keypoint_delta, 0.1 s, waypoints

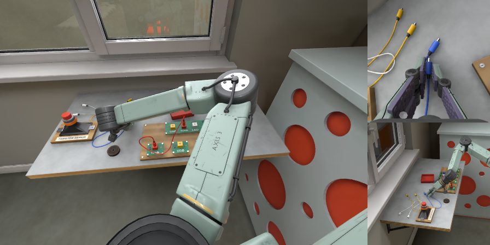R -251 504 494, -12 74 67, 90 36 -24, 10. Camera 528, 0 72 70, 100 0 0

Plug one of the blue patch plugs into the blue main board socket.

R501501500510505496491497501
